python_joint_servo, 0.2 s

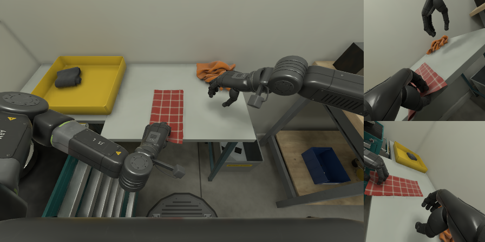R joints 83 60 -90 119 72 -38 15, 447 -132 112, 13 16 -98, 63 75 21, 41, tips 16 19 125, 21 75 125, 4 75 125, -12 75 122, -27 77 110. L joints 73 32 -120 138 -10 -94 107, 345 59 13, 39 -9 -91, -89 20 -40, 13, tips 16 -33 125, 21 -60 125, 4 -63 125, -13 -58 122, -28 -60 109. Torso joints 328. Base. Head 0 55. Camera 72 -1 527, 56 0 -83, 0 -100 0
right.servo_j([1.456, 1.056, -1.569, 2.080, 1.262, -0.662, 0.261])
right.gripper.move(0.041)
right.move_thumb(0.016, 0.019, 0.125)
right.move_index(0.021, 0.075, 0.125)
right.move_middle(0.004, 0.075, 0.125)
right.move_ring(-0.012, 0.075, 0.122)
right.move_little(-0.027, 0.077, 0.110)
left.servo_j([1.271, 0.563, -2.095, 2.403, -0.168, -1.641, 1.869])
left.gripper.move(0.013)
left.move_thumb(0.016, -0.033, 0.125)
left.move_index(0.021, -0.060, 0.125)
left.move_middle(0.004, -0.063, 0.125)
left.move_ring(-0.013, -0.058, 0.122)
left.move_little(-0.028, -0.060, 0.109)
torso.move(0.328)
base.move(0.000, 0.000, 0.000)
head.move(0.001, 0.960)

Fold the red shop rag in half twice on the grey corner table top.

right.move_thumb(0.016, 0.018, 0.125)
right.move_ring(-0.012, 0.074, 0.122)
right.move_little(-0.027, 0.076, 0.110)
left.servo_j([1.276, 0.567, -2.090, 2.422, -0.163, -1.653, 1.863])
left.gripper.move(0.005)
left.move_thumb(0.015, -0.038, 0.125)
left.move_index(0.021, -0.055, 0.125)
left.move_middle(0.004, -0.058, 0.125)
left.move_ring(-0.013, -0.052, 0.122)
left.move_little(-0.028, -0.055, 0.109)
